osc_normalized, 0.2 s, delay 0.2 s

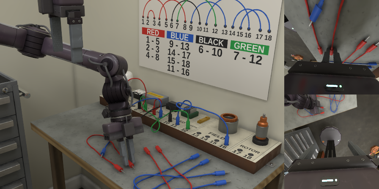R 303 -53 379, 0 0 -100, 0 -100 0, 110. L 488 24 16, -1 -35 -94, 100 -1 -1, 11. Base. Camera 106 -675 512, 49 80 -34, 85 -52 0

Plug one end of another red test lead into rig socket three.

[0.000, 0.000, 0.000, 0.000, 0.000, 0.000, -1.00, 0.055, 0.218, 0.138, 0.091, -0.210, -0.145, 1.00, 0.000, 0.000, 0.000]
